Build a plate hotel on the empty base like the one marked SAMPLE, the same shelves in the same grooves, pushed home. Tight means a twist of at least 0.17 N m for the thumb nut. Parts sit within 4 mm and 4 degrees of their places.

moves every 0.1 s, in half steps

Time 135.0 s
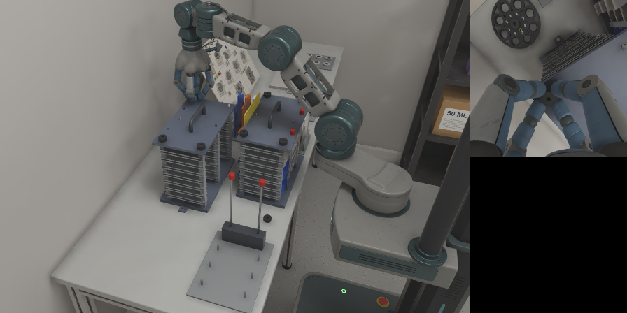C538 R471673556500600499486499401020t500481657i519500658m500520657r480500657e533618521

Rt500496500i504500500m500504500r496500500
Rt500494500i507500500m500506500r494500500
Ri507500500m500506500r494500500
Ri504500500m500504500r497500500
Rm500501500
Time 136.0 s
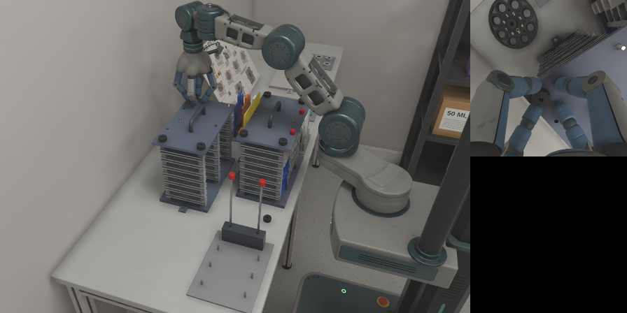C538 R472674554500600500486500401033t500474657i526500658m500526657r474500657e535617521

R520500526e507502512
R501502541r505500499e486502508
R482502534r508500498e466504491
R468500512e457514486
R461502502m500494498r502500499
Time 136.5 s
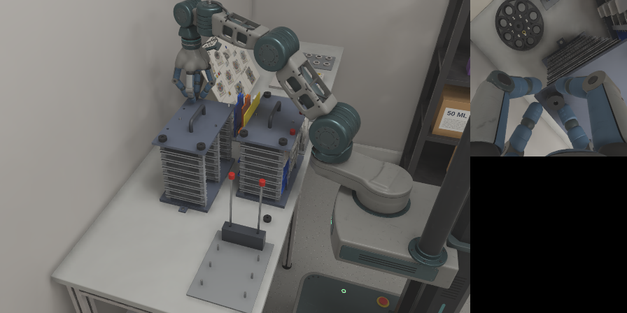C538 R470673559500600500486500401037t500474657i526500658m500530659r475500657e530618521

R476504480m500493498
R492500458501502502500r499500500
R517500453m500498500
R540500476i495500498m500501500
R545500517i498500499m500501500
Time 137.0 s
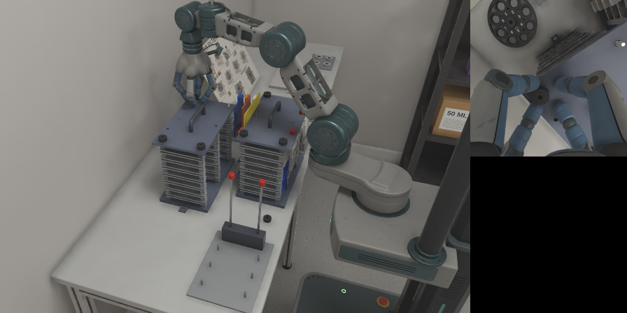C538 R473674554500600500486500401035t500472658i526500657m500525657r473500658e534613516

R521498543t500505499
R482500543
R458502523t500500501r507500498
R458502484t500499500r503500499
R480504454m500494498r501500500
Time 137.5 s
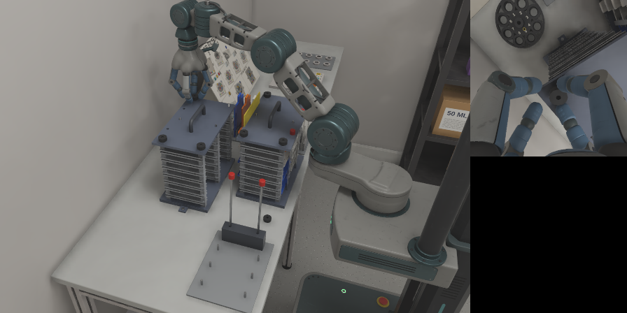C538 R469674559500600500485500401035t500474658i529500658m500528658r474500657e529619520

R517500455
R541500478i495500499m500499500
R543500518t500504499i498500500
R520498546t500506498
R483500545t500502500
